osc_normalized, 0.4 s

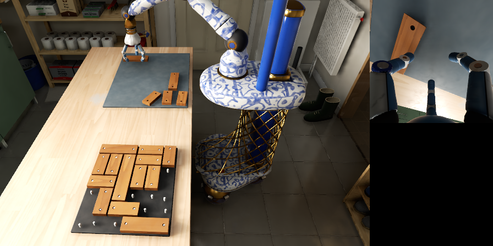R 600 -173 66, 0 0 -100, 0 100 0, 80, tips 0 -48 147, 42 24 147, -42 24 147. Base. Camera 275 1199 822, 2 -73 -68, -100 -2 -1

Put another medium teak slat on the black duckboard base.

[0.080, -0.336, -0.063, 0.005, 0.004, 0.007, -0.13, 0.000, 0.000, 0.000, 0.000, 0.000, 0.000, 0.000, 0.000, 0.000, 0.000, 0.000, 0.000]
